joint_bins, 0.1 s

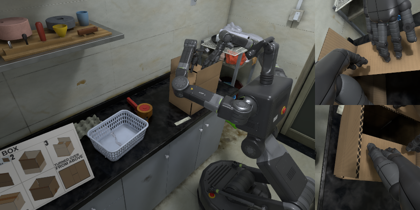R joints 117 47 -81 101 107 -93 -4, 456 -192 257, -18 -32 -93, 45 81 -36, 29, tips 55 104 74, 26 140 102, 3 155 97, -18 145 98, -40 123 85. L joints 102 15 -62 77 88 -82 -4, 549 -42 274, 0 0 -100, -40 92 0, 96, tips 15 13 123, 21 -103 125, 4 -107 125, -13 -107 122, -28 -105 102. Torso joints 180. Base. Camera -244 1065 934, 58 -56 -60, -68 -73 2

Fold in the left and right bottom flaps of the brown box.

128 128 128 128 128 128 128 75 128 128 128 128 128 128 129 128 129 128 128 128 128 128 128 123 130 127 132 125 131 129 255 128 128 128 128 128 128 128 128 128 128 128 128 128 128 128 128 128 128 128
